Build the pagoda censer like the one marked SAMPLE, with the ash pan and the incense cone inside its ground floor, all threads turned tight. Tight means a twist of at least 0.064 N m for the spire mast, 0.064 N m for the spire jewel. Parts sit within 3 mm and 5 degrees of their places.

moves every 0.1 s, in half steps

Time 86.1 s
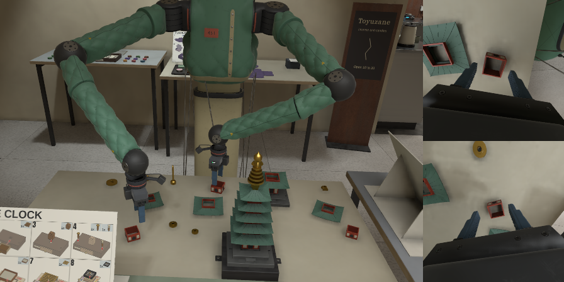C526 R438699504501600500540500408064e369574587 L512707580501600500534500594069e619589564

R459540483499498502500
R485536493
R498528499
R503514503
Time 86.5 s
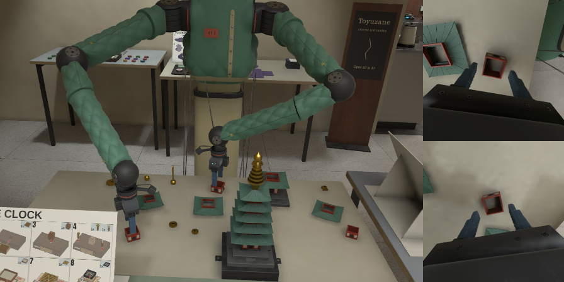C526 R432707501500600500541500409064e371579587 L512708580500600500534500594069e619589564

R503502503
hold
R501496503
hold
hold
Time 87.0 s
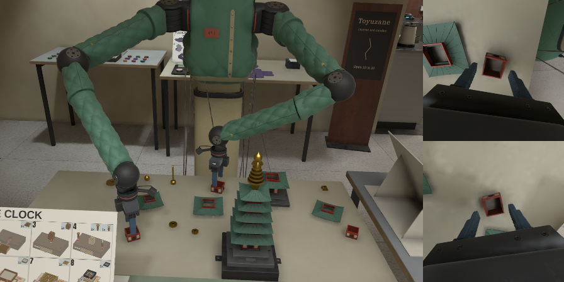C526 R432708501500600500541500409064e371579587 L512708580500600500534500594069e619589564

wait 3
R504496501
R506494502 L506498502
hold
hold
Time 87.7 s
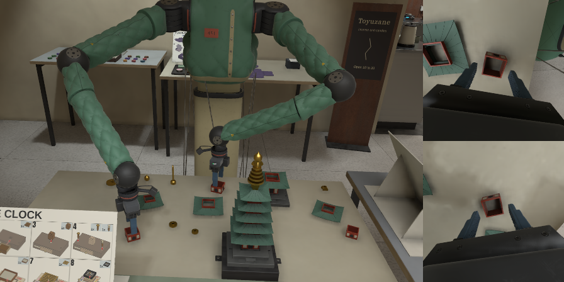C526 R433708501500600500541500409064e372579586 L512708580500600500534500594069e620589564

hold
L504510501500502500500
L508522502
L507526504
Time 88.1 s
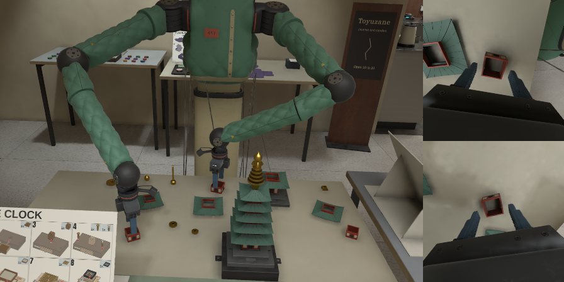C526 R433708501500600500541500409064e372579586 L513710580501600500535500594069e619591565

L503524503
L502516501
L502510501
L499504502
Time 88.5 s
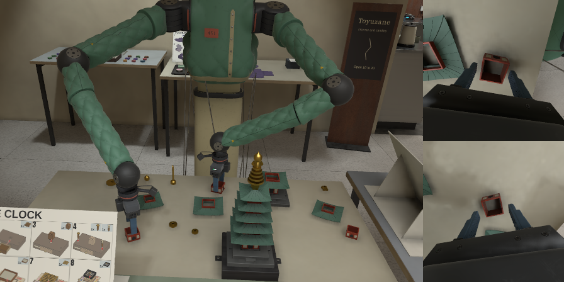C526 R433708501500600500541500409064e372579586 L513715580501600500535500594069e619593566

L499502502499500502470
L501500503
hold
hold
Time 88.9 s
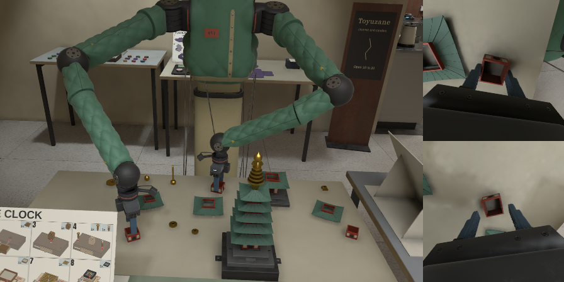C526 R433708501500600500541500409064e372579586 L513716580500600500535500594050e619594566

hold
hold
L501492503
L501474503
L506452500e507468492
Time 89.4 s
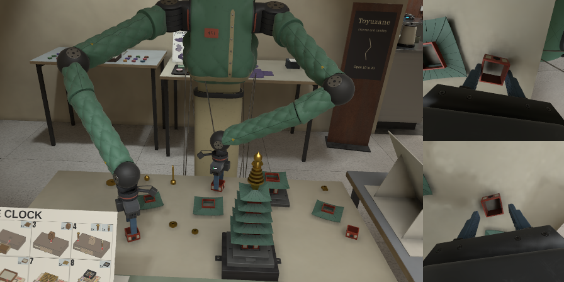C526 R433708501500600500541500409064e372579586 L513712580500600500535501594050e620593566

R501496503 L528436497500496500500e529452495
L553424492499492497500
L576424487499490497500
L594422482496486499500
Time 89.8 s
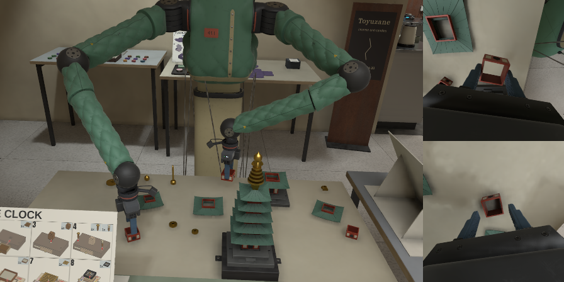C526 R433708501500600500541500409064e372579586 L526696578501600498529501596050e632581567

L600426484496486499500e596436535
L602426483497486497500e594434541
L603428481497486497500e593434549
L603432481497486497500
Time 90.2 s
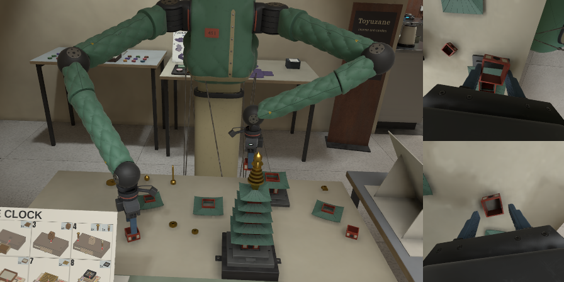C526 R433708501500600500541500409064e372579587 L549681573502600495518504598050e655566578

L600442482499486497500
L596454483499486497500
L576482485497490497500e547474543
L554512490499492497500e520494521
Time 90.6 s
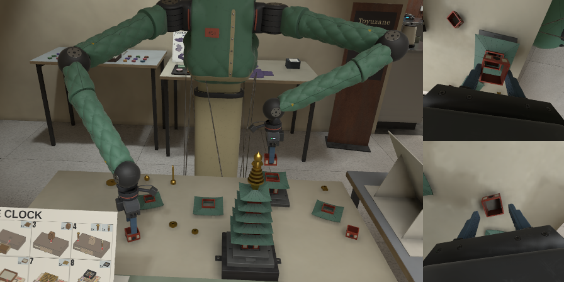C526 R433708502500600500541500409064e372579587 L568674570504600494509505599050e672557592

L527540496499494497500
L506556500
L500550500
L499534502
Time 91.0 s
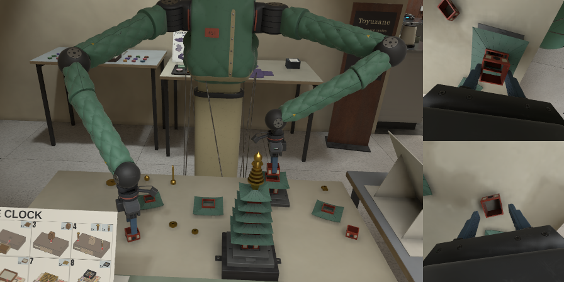C526 R433708501500600500541500409064e372579586 L570685569505600494507505600050e672563592

L499514504
L501502504
hold
L499496502
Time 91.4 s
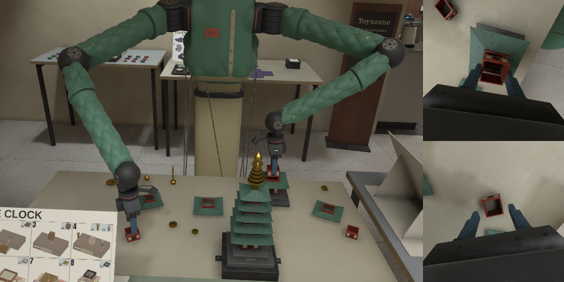C526 R433708501500600500541500409064e372579586 L570687569505600494507506600050e672564592

hold
hold
hold
hold
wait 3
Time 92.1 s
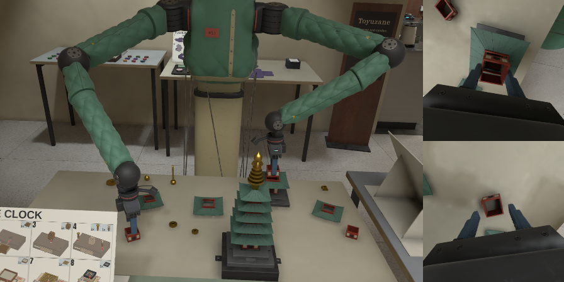C526 R433708501500600500541500409064e372579586 L570687569505600494507506600050e672564592

L497496503
hold
hold
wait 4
L502500501
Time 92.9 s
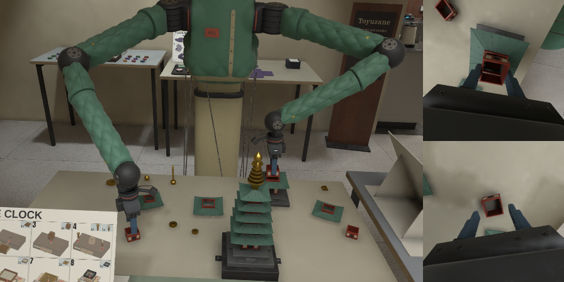C526 R433708501500600500541500409064e372579586 L570687569505600494507506600050e672564592

L502504501
L502506501
L501506503
L501504503
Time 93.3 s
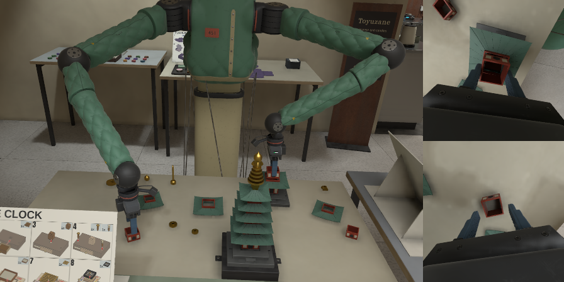C526 R433708501500600500541500409064e372579586 L570689569505600494507506600050e672565592

L499502504
L496500505
L499500504503500503500
L501500503505498504500
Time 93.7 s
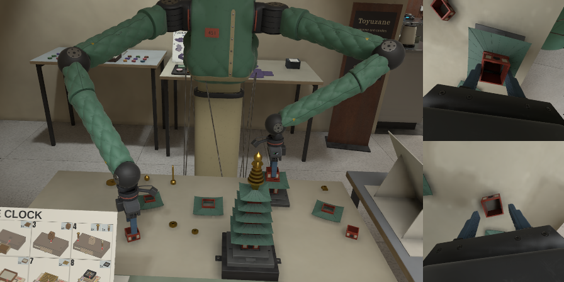C526 R433708501500600500541500409064e372579586 L570690569504600496507504600050e672566592

L502500501506498506500
L500502500508500507500
L500504500
L499506502501500503500e490502491
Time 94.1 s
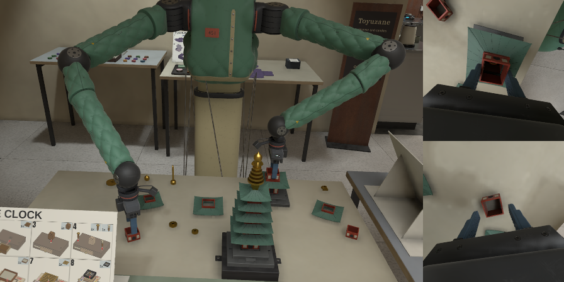C526 R433708501500600500541500409064e372579586 L570691569500600500506500600050e672566593

L501508503
L501504503
hold
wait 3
L499498502500500500512
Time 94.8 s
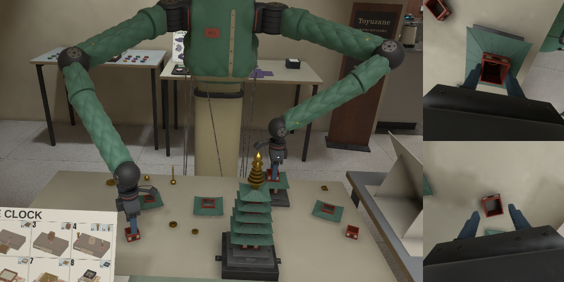C526 R433708501500600500541500409064e372579586 L570692569500600500506500600050e672566593

hold
hold
hold
L499490502
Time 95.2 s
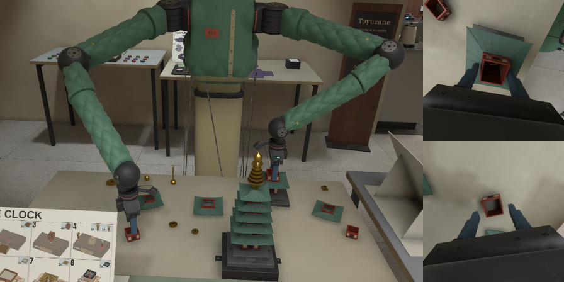C526 R433708501500600500541500409064e372579586 L570692569500600500506500600062e672566593

L499468502
L497446501
L490436499
L472440495500500500508e482472477
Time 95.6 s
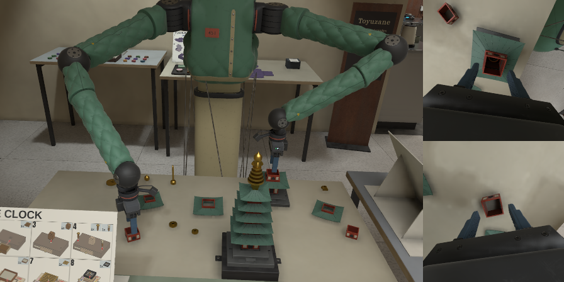C526 R433708501500600500541500409064e372579586 L569681569500600500506500600062e674561594

L446468486501498498500
L420496476
L397520468500498500500
L385534467500498500500e388542417
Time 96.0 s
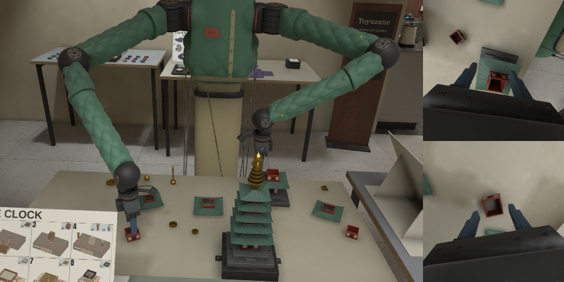C526 R433708501500600500541500409064e372580586 L550682562500600500505500600070e661563582

L382542468500498500500e381544421
L386544469499496502500e384548435
L388546470
L390546468498498499500
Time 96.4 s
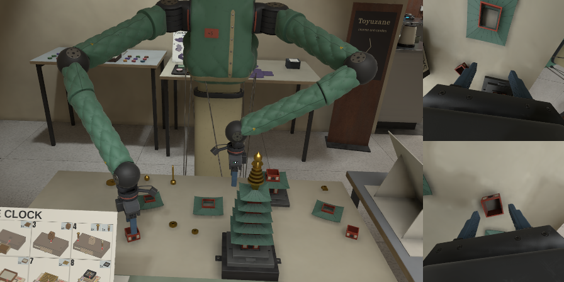C526 R433708501500600500541500409064e371579586 L524692555500600501503499600070e636573567

L394546470498498499500
L402546472497498501500e394550472
L421544476e411542482
L449540483499498502500e435538492
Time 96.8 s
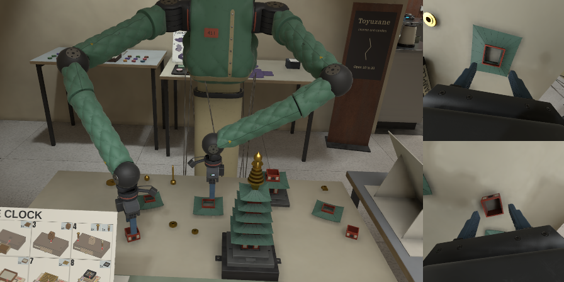C526 R433708501500600500541500409064e372579586 L504703549501600500501500600070e614583561

L479534493
L496526499
L504512501
hold
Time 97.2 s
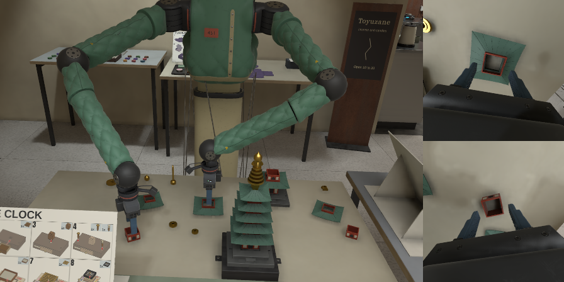C526 R433708501500600500541500409064e372579586 L502708548500600500501500600070e610587561

hold
hold
hold
hold
hold
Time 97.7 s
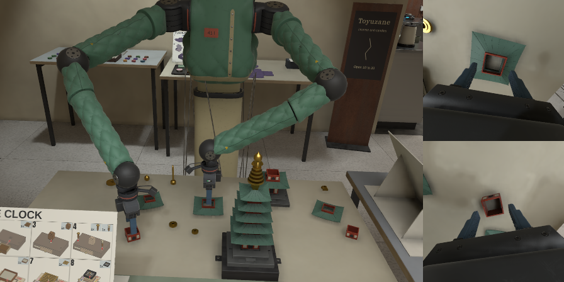C526 R433708501500600500541500409064e372579586 L502708548500600500501500600070e610587561

hold
hold
L504498501
hold
hold
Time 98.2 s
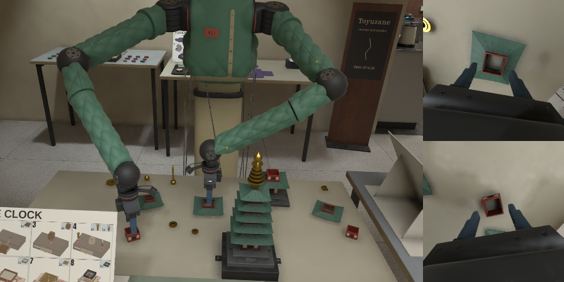C526 R433708501500600500541500409064e372579586 L503708548500600500501500600070e610587561

R501512503 L501512503
R501528504500498500500 L501528503
R503532505 L501532504
R501524503 L499524502
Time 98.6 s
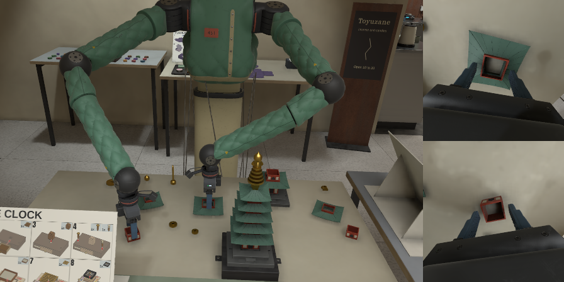C526 R433713502500600500542500409064e373583586 L503713548500600500501500600070e609590562

R502512501 L501514503
R503502503500500500471 L501504503498502499471
hold
hold
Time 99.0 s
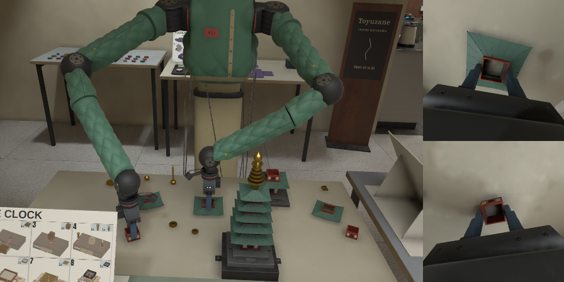C526 R433715502500600500542500409045e374584586 L502715548500600500502500600053e608592562

hold
L502492501
L502472501
L502446501e505472491
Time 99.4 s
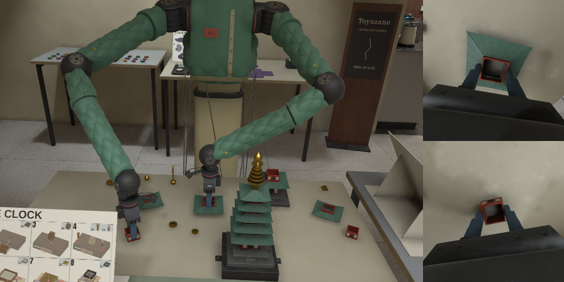C526 R433715502500600500542500409045e374584586 L503712548500600500502500600053e609591562

Re518508489 L503416503501500503500e514452488
L509398505
L523400507502502501500
L538412512502502501500
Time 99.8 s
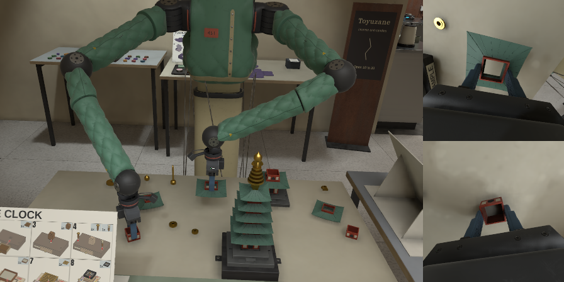C526 R433715502500600500542500409045e374583586 L506692549499600501502499600053e616579560

L563426520e565456513
L586438528503502503500e582458525
L603448532e600458537
L615456535504502501500e603464546
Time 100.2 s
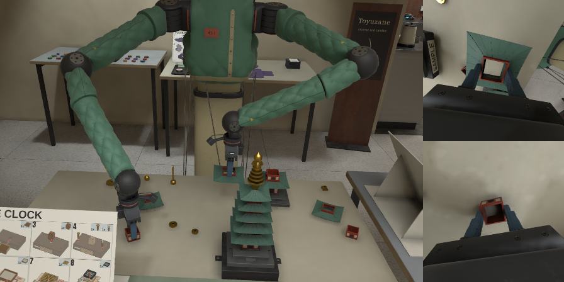C526 R433715502500600500542500409045e374583586 L525679555497600502504498600053e636568566

L618466538504502501500e604470555
L622472538504502501500e609476567
L620476539504502501500e603474571
L620478539504502501500e600476579
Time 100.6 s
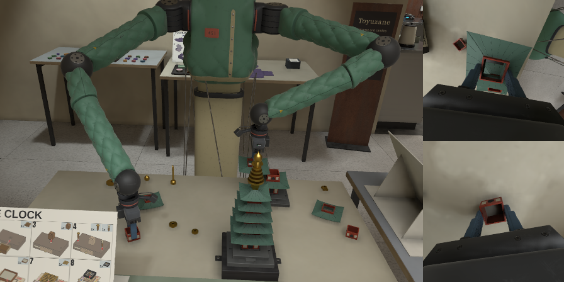C526 R433715502500600500542500409045e374583586 L551674563496600505506496600053e660561581

L615486535502502501500e590482580
L597496532502502501500e570488569
L567516522e539502542
L532532511e509514511
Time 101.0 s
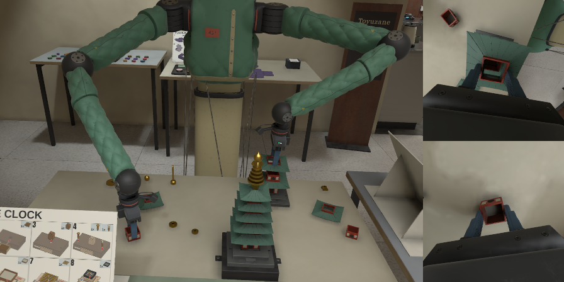C526 R433715502500600500542500409045e374584586 L570675569495600506507495600053e677558597

L510534503500500500500e490518492
L501530503
L499514504
L499500504
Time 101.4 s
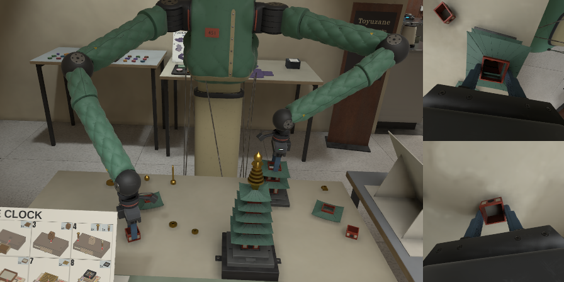C526 R433715502500600500542500409045e375583586 L571681569495600506507495600053e677561597

hold
hold
hold
hold
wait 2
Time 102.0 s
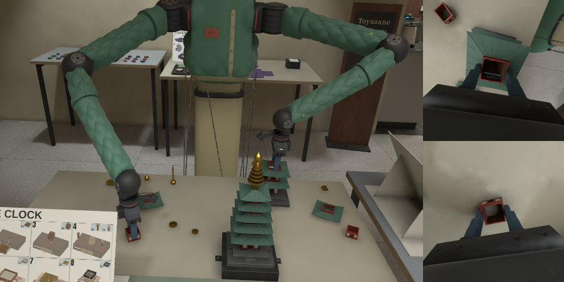C526 R433715502500600500542500409045e375584586 L571681569495600506507495600053e677561597

hold
R497498503 L495496503
hold
hold
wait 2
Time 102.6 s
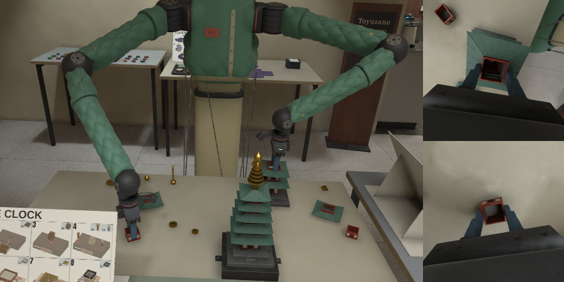C526 R433715502500600500542500409045e374584586 L570681569495600506507495600053e677561597

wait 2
L499498502
L501502503
L501506503
L501506503
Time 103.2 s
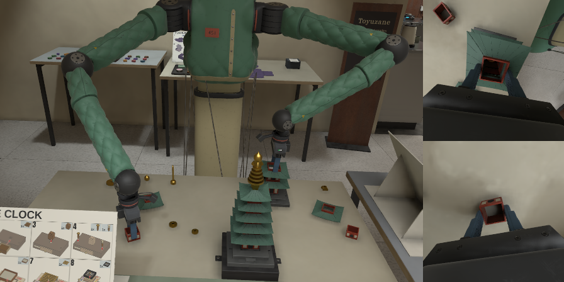C526 R433715502500600500542500409045e374584586 L570683569495600506507495600053e676562597

L499502502501502498500
L499500502
L497498503
L498498506496500499500
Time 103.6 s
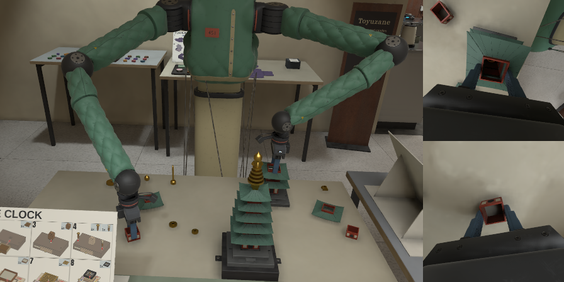C526 R433715502500600500542500409045e374584586 L570684569496600506507494600053e676563596

L499498504493500496500
L499500502492500493500
L497500501492500493500
hold
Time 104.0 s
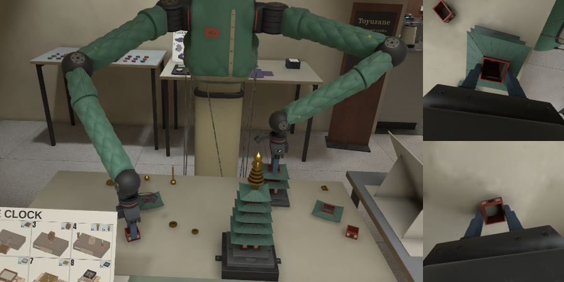C526 R433715502500600500542500409045e374584586 L570685569500600500507500600053e675564595

L499500504
hold
hold
hold
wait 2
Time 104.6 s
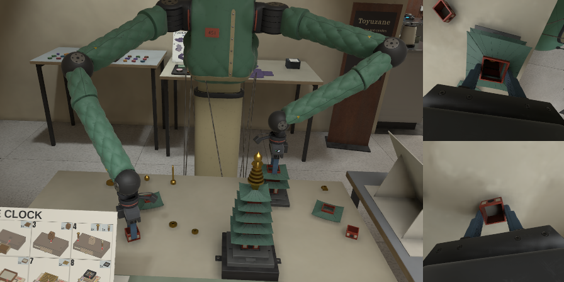C526 R433715502500600500542500409045e374584586 L570685569501600500507500600053e674564595

R503482505 L499498502500500500511
R511466512
R536458531498500499500
R563456552498504499500
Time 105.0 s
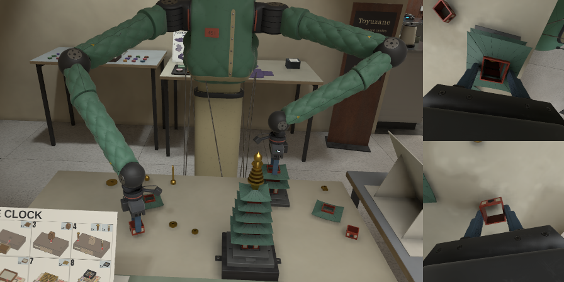C526 R438709506500600499541499409045e372580587 L570685569501600500507500600064e674564595

R584456572500508500500e505484491
R596458580501510498500e511486487 L499494502
R602458582501512498500e515494486 L499476502
R600460581501514498500e520498483 L502454501
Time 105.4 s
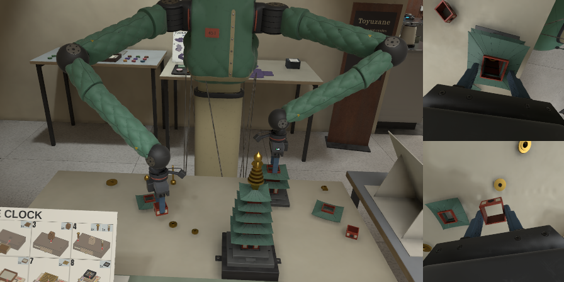C526 R459700523501600499534499406045e371576586 L570682569500600500507500600064e675563595

R600460579499514497500e525502481 L507436498500504500500e509462505
R604460580499512497500e530510480 L515434494501506498503
R604460576501512498500e538510474 L537458485501508498500
R609460571501514496500e549508467 L559490473500512500500
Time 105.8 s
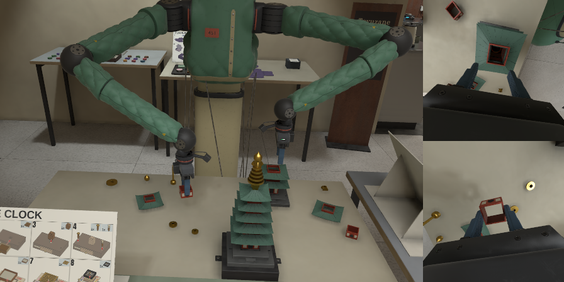C526 R482692540502600498524497403045e376576582 L576672566501600500513500599067e680555599

R610460563499514497500 L582520462500516500500
R613460560499512497500 L595538455500520500500e533522547
R615460554499512497500 L599548454500520500500e531530546
R618458551499512497500 L602552453500520500500e518520529
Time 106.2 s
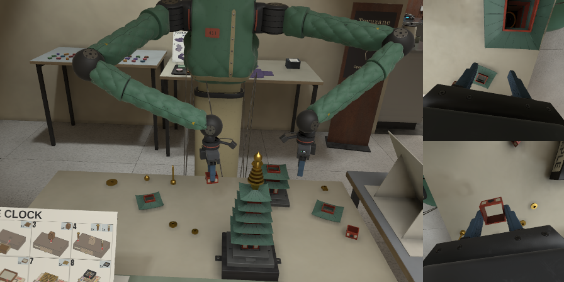C526 R508684553504600496514496401045e389578574 L597681556500600500527500596067e688557611

R617460547499512497500 L597552454498520499500e506512513
R619460541499514497500 L595556455498520499500e504512508
R620458537499514497500 L590558456500518500500e497514497
R622460533499512497500 L580560461500516500500
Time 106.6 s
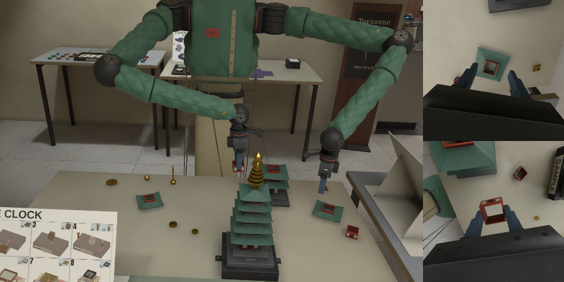C526 R535675561505600495503495400045e409581566 L618694546500600501541499591067e690559614

R622464532499512497500 L555560474498512499500
R620466531499512497500e617514475 L529558488498508499500e487548489
R614470531499510497500e616510479 L511546497e485548493
R605480528499508497500e607514489 L503532503
